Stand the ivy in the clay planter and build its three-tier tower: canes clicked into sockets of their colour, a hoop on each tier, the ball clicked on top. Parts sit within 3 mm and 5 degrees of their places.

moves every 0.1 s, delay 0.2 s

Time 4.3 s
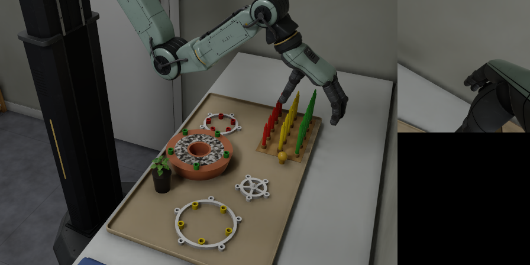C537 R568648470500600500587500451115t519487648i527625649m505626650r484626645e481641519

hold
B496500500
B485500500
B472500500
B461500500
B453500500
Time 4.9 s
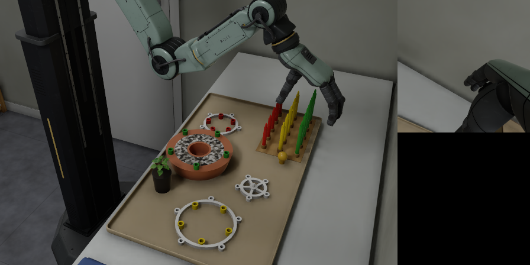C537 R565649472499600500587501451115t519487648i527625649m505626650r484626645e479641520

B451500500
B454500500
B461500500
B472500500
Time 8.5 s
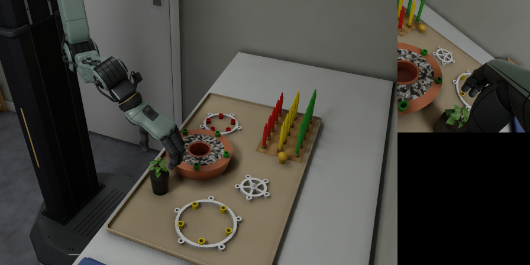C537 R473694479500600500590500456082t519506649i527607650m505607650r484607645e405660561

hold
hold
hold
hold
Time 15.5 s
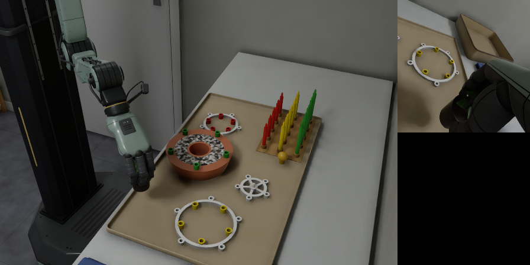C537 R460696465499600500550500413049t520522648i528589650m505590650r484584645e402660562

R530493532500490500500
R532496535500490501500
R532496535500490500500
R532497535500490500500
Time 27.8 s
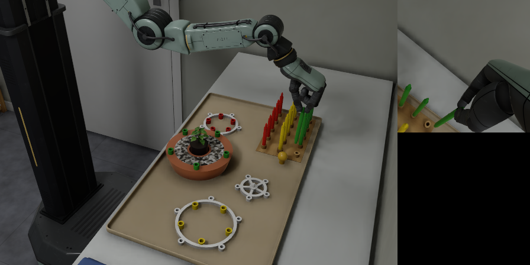C537 R576676509501600500594499466000t519544648i522566650m508554576r486551567e466631545

R459496468500506499500
R454497476500506499500
R451496482500506500500
R449497487500506500500
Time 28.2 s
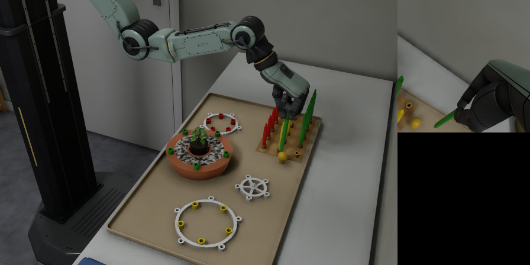C537 R559672494503600499590497457000t519544648i522566650m508554576r486551567e456638541

R448497491499506500500
R448497493499506501500
R448497494500506501500
R447498494500506500500
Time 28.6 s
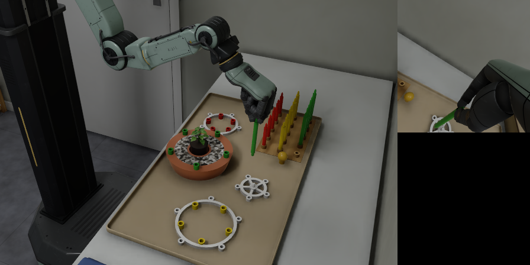C537 R536671489504600498586495448000t519544648i522566650m508554576r486551567e441647543

R448498494500506500500
R449498494500505501500
R451500495500505501500
R462505496500505500500
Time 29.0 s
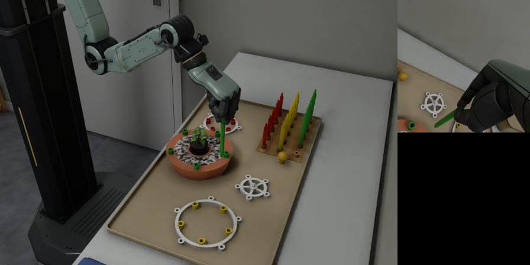C537 R513669486505600497580494441000t519544648i522566650m508554576r486551567e426654548

R475508497500504500500
R488506498
hold
hold
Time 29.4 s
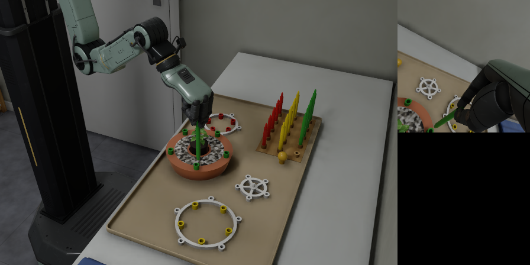C537 R498671484505600497576494436000t519544648i522566650m508554576r486551567e415658554

R500500500500500501500
hold
R500501501
R499505503
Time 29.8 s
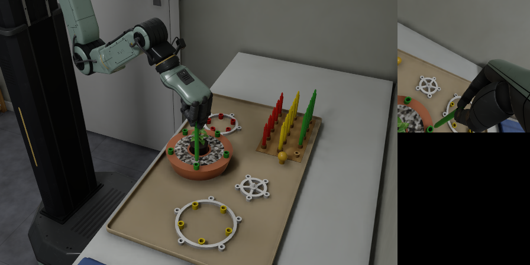C537 R498671484504600497576494436000t519544648i522566650m508554576r486551567e415658554

R498509504
R499510503
R500508502
R500507501
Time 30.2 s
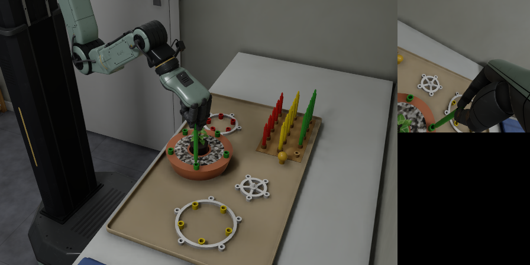C537 R497674485504600497576495436000t519544648i522566650m508554576r486551567e414658555

R500507500
Rt502507498
R500501500
hold
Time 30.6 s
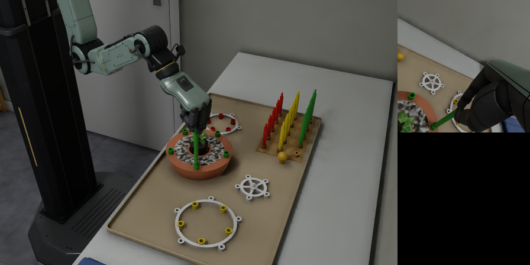C537 R497677485504600497576495436000t520544648i522566650m508554576r486551567e413658556

hold
R500505500t502511497i502489496
R500509500t502514496i502486495
R499510500t502514495
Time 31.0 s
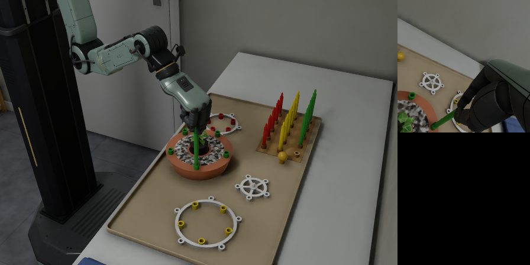C537 R497677485504600496576494436000t520545648i522566650m508554576r486551567e412658556

R499510501501500500500t502514495
R499513501i503485494
R499516500
R499516501t501513496
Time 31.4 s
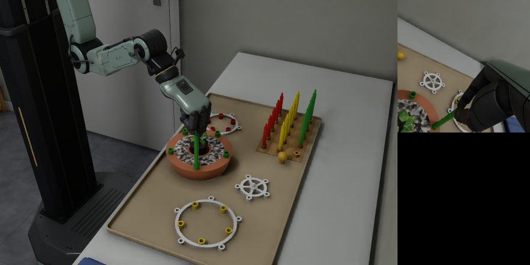C537 R497680485505600497576494436000t520546648i522566650m508554576r486551567e412659557

R499514501t501512497i502487496
R499510500t500506499i501492498m500500501r500500501
R500504500t500504499i500494498m500499503r500499503
R501500500m500499505r500499504
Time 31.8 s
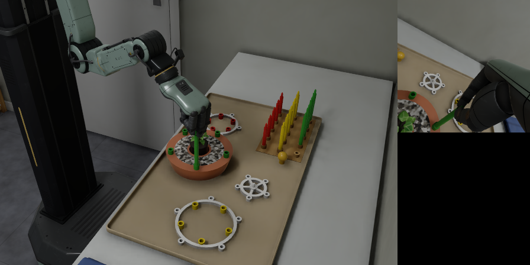C537 R497680485506600496576493436000t520546648i523566650m508554576r486551567e411659557

R500497500
R499496500t500507498i501492498r500499502
Rt501509497i502491497
R500497500t501510497i502489496m500500499r500500499
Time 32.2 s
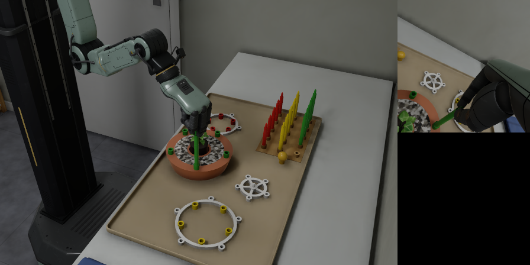C537 R497679485504600498576495436000t520545648i522567650m508553581r486550571e412659557

Rt501511497i502488496
R500498500t500508498i501491497
R500499500t500503499i500497499r500500501
R500500500t500500499i500501500m500500501
Rt500499500
Ri500501500
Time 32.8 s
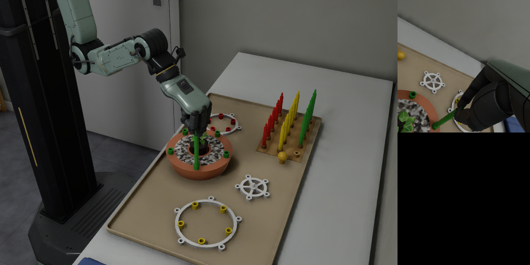C537 R497679485504600497576495436000t520545649i522566650m508553580r486550571e412659557

Rt500499500i500501500
Rt501497500i500503500
Rt500493500i499508500m500500502r500499502
R501497502r500499505
R505491509500499500500t500497500m500500503r500499506
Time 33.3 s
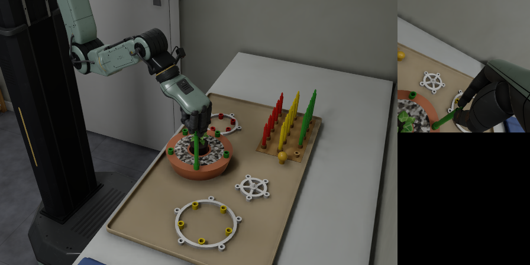C537 R497679485504600497576495436001t520541649i522570650m508553581r486550572e412658557

R512486518500498500500m500500503
R520490530500496501500r500500503
R527496538500493501500m500500503
R533501538501493501500
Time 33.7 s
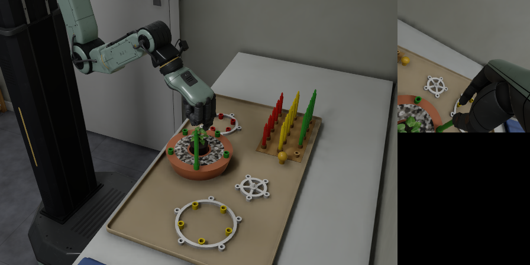C537 R501675491504600497578495437009t520537649i521576651m508553585r486549578e413658557

R539503533501493500500m500500503
R543503526501493500500
R546503522501493501500m500500502
R548502518500493500500
